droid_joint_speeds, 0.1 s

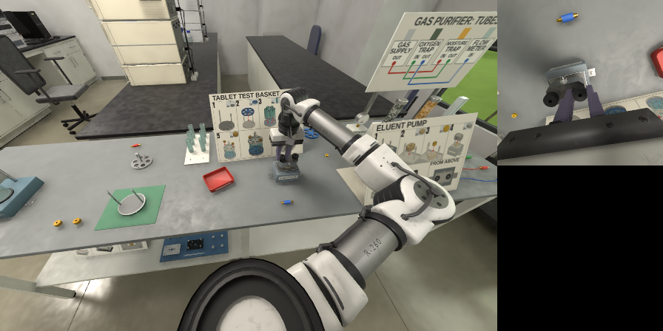R joints 63 94 -80 100 -84 100 -151, 733 -115 116, 0 0 -100, -16 99 0, 25. Torso joints 601. Base. Camera 250 3 558, 70 2 -72, 3 -100 0

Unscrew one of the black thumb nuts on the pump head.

[0.00, 0.01, 0.00, 0.01, 0.00, 0.00, 0.01, 0.64, 0.000, 0.000, 0.000, 0.00]
